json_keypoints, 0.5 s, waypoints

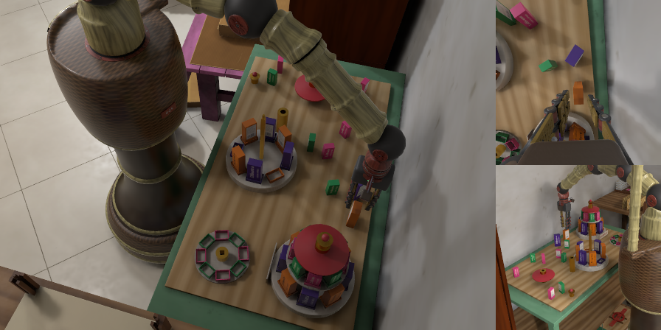R 815 136 898, 0 0 -100, 94 34 0, 38. Base. Camera 956 -513 1986, -35 42 -84, 76 65 0
{"arm": {"points": [815.4, 135.9, 1017.6, 787.6, 126.1, 897.7, 842.4, 145.8, 897.5]}, "base": [0.0, 0.0, 0.000]}

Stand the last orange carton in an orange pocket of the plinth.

{"arm": {"points": [817.9, 135.5, 979.6, 790.4, 125.9, 859.6, 845.2, 145.5, 859.6]}, "base": [0.1, -0.2, 0.000]}
